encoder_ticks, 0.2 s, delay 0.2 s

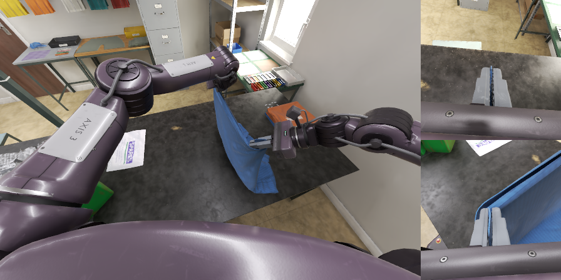R joints 126 82 -131 132 -35 21 -109, 409 -127 400, 19 76 -63, 97 -23 1, 3. L joints 97 -3 -108 48 -58 -33 -21, 772 27 399, 78 22 -58, 33 -94 9, 3. Torso joints 937. Base. Head 4 54. Camera 130 1 799, 58 4 -81, 7 -100 0
3482,2978,553,3546,1649,2290,805,3,3149,2018,821,2595,1386,1672,1813,3,937,0,0,2048,2094,2661

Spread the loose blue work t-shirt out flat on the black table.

3310,2922,654,3562,1688,2207,805,0,3136,2115,805,2719,1424,1657,1840,0,939,0,0,2048,2093,2661
